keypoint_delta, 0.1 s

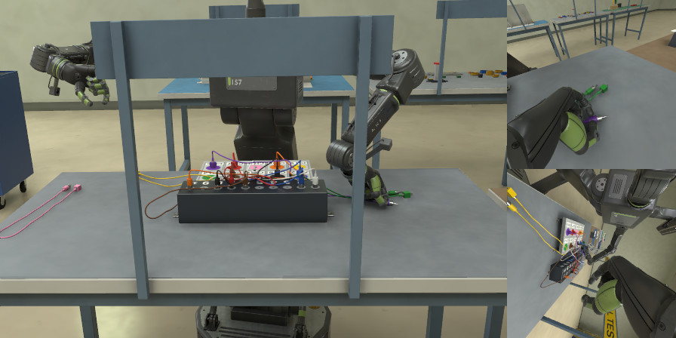R -438 259 1434, 40 51 -76, 89 -1 46, 13, tips 15 27 124, 15 66 125, 6 43 74, -10 40 66, -22 39 59. L 342 528 1301, 48 87 -12, -24 0 -97, 3, tips 18 -33 107, 20 -57 109, 7 -45 63, -10 -42 56, -22 -41 51. Base. Camera 530, -1 31 95, 100 2 0

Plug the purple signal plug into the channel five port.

R500500500504500502496500498t500500500i500500500m500500500r500500500l500500500 L500500500501500504499500496t500501500i500499500m500501501r500500500l501501500 B500500500
